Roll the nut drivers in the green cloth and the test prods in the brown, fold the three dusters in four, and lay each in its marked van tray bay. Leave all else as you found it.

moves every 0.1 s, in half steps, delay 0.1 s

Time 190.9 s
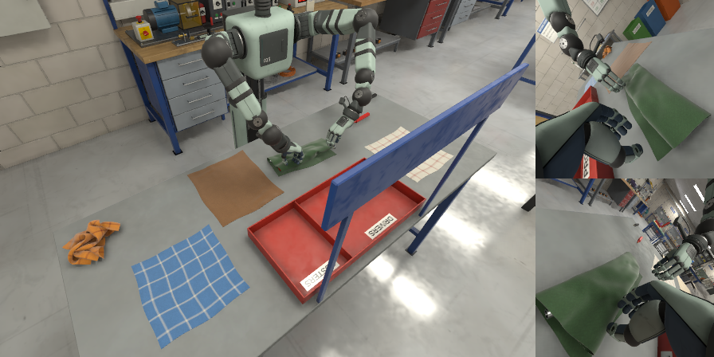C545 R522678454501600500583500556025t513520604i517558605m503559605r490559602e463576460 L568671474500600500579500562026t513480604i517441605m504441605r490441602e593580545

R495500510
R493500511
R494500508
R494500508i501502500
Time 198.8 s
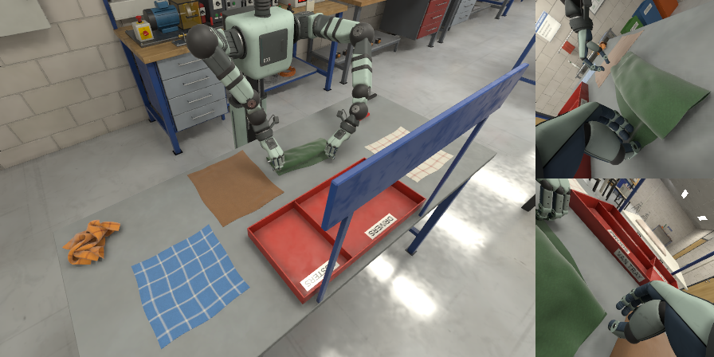C545 R509676447504600503559500419018t513524604i518554606m503554605r490555602e453569463 L567686474500600500579500561013t513475604i517448605m504451605r490451602e591592541

Lt500496500i500506500m500505500r500506500
Lt500496500i500506500m500505500r500506500
Lt500496500i500507499m500505500r500506500
Lt500495500i500502499m500505500
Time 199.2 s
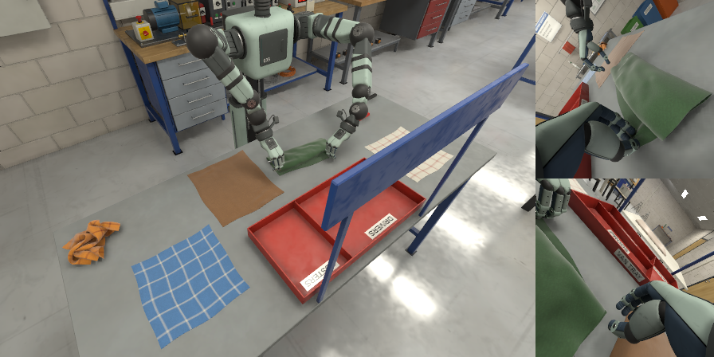C545 R509676447504600503559500419018t513524604i518554606m503554605r490555602e453569463 L567685473499600500579501561003t513471604i518453606m504457605r490458603e591592541

Lt500495500m500505500
Lt500495500
Lt500494500m500503499
Lt500493500
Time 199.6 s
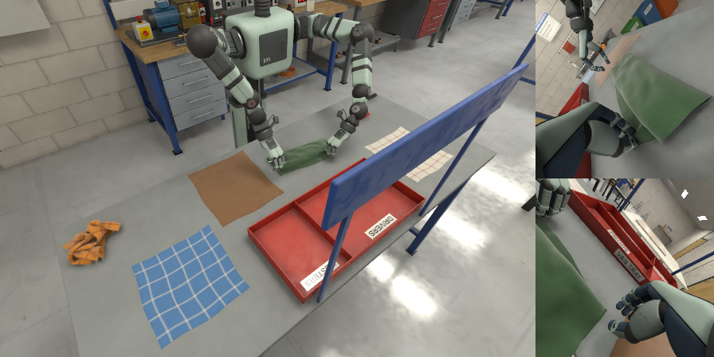C545 R509676447504600503559500419018t513524604i518554606m503554605r490555602e453569463 L567685474500600500579501561000t513469605i518454605m503460607r490461603e591592541

Lt501491497i500504499m500504498
L501506504t502480492i499511497m501508496
Lt503471485i499516493m502511494
L499504504t503470484i499517493m502511494
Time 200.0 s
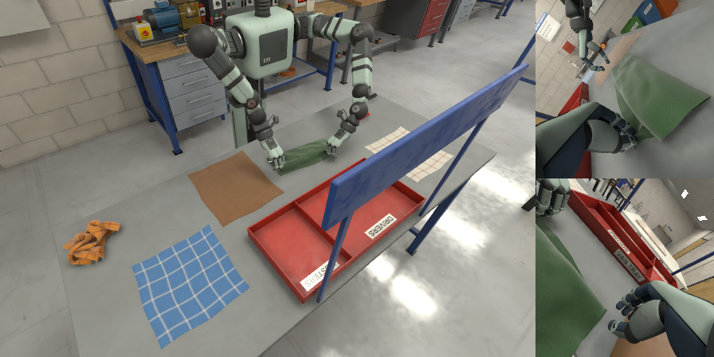C545 R509676447504600503559500419018t513524604i518554606m503554605r490555602e453569463 L568685474500600500579500561000t513466605i517455606m503460607r490461603e591591541

Li500517492
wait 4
L499506504
hold
hold
L501504504
hold
hold
L499506504
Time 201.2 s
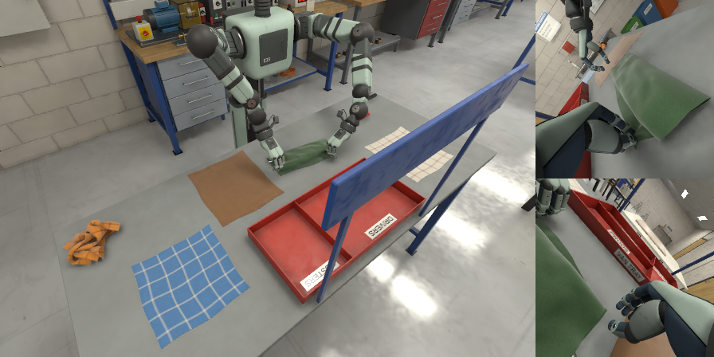C545 R509676447504600503559500419018t513524604i518554606m503554605r490555602e453569463 L568685474500600500579500561000t513465605i516455606m502461606r490461603e591591541

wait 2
R503506503499500503500
R503514503497500503500
R504518505496500506500
R505516503
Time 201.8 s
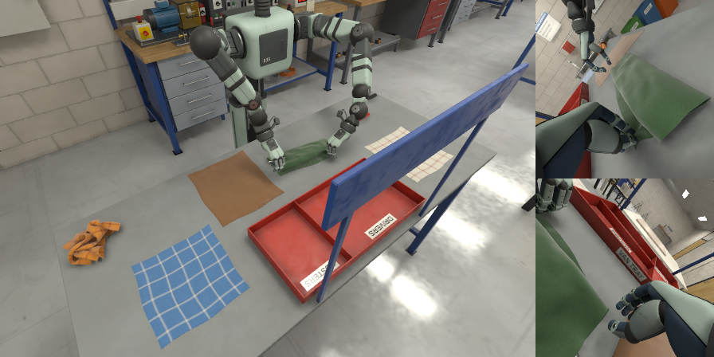C545 R509678447502600502558500419018t513524604i518554606m503554605r490555602e455570462 L567685474500600500579500561000t513465605i516455606m502461606r490461603e591591541

R503514503499500503500
R501512504
R501514504
R503514503
